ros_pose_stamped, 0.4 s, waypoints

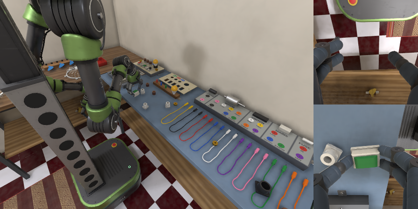R 362 -12 852, -1 0 -100, -99 -12 1, 35, tips 0 -26 145, 12 26 147, -12 26 147. L 93 230 625, 0 0 -100, -99 12 0, 69, tips 0 44 145, 12 -42 147, -12 -42 147. Base. Camera -30 -709 1413, 48 58 -65, 77 -64 0
right_pose: {position: {x: 0.3617, y: -0.0115, z: 0.8518}, orientation: {x: 0.747, y: -0.664, z: -0.006, w: 0.004}}
right_gripper: {position: 0.0347}
right_thumb: {thumb_x: 0.0000, thumb_y: -0.0258, thumb_z: 0.1448}
right_index: {index_x: 0.0115, index_y: 0.0262, index_z: 0.1466}
right_middle: {middle_x: -0.0115, middle_y: 0.0259, middle_z: 0.1467}
left_pose: {position: {x: 0.0933, y: 0.2299, z: 0.6249}, orientation: {x: -0.663, y: 0.749, z: 0.002, w: 0.001}}
left_gripper: {position: 0.0691}
left_thumb: {thumb_x: 0.0000, thumb_y: 0.0438, thumb_z: 0.1454}
left_index: {index_x: 0.0115, index_y: -0.0424, index_z: 0.1467}
left_middle: {middle_x: -0.0115, middle_y: -0.0424, middle_z: 0.1467}
base: {forward: 0.0000, left: 0.0000, turn_left: 0.000}

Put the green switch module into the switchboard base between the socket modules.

right_pose: {position: {x: 0.3748, y: 0.1406, z: 0.8951}, orientation: {x: 0.725, y: -0.689, z: -0.006, w: 0.006}}
right_gripper: {position: 0.0202}
right_thumb: {thumb_x: 0.0000, thumb_y: -0.0124, thumb_z: 0.1407}
right_index: {index_x: 0.0115, index_y: 0.0158, index_z: 0.1440}
right_middle: {middle_x: -0.0115, middle_y: 0.0143, middle_z: 0.1433}
left_pose: {position: {x: 0.0935, y: 0.2302, z: 0.6247}, orientation: {x: -0.663, y: 0.749, z: 0.002, w: 0.001}}
left_gripper: {position: 0.0702}
left_thumb: {thumb_x: 0.0000, thumb_y: 0.0446, thumb_z: 0.1453}
left_index: {index_x: 0.0115, index_y: -0.0428, index_z: 0.1467}
left_middle: {middle_x: -0.0115, middle_y: -0.0428, middle_z: 0.1467}
